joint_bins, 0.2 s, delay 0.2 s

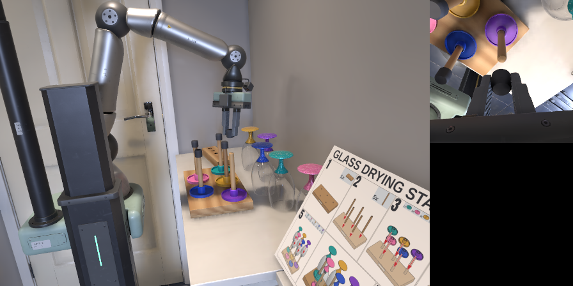R joints 69 11 -27 108 -4 70 -49, -14 -407 248, -13 14 -98, -72 -70 0, 23. Torso joints 481. Base. Camera -923 -211 489, 95 -15 -28, -18 -98 -8

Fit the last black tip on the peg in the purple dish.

128 128 128 128 128 128 128 0 128 128 128 128
